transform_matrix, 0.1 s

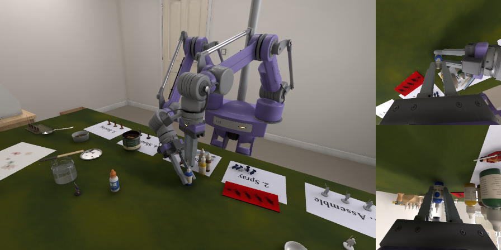R 623 5 22, 31 72 -61, -92 39 0, 24. L 623 5 100, 0 0 -100, -45 -89 0, 16. Camera 1053 213 434, -81 -42 -41, -47 88 5
right matrix: -0.242 -0.919 0.311 0.623 -0.565 0.394 0.725 0.005 -0.789 -0.001 -0.615 0.022; gripper: 0.024
left matrix: 0.893 -0.449 0.001 0.623 -0.449 -0.893 0.005 0.005 -0.001 -0.004 -1.000 0.100; gripper: 0.016

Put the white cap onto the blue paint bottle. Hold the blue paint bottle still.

right gripper: 0.000
left matrix: 0.894 -0.449 0.000 0.622 -0.449 -0.894 0.003 0.005 -0.002 -0.002 -1.000 0.098; gripper: 0.000
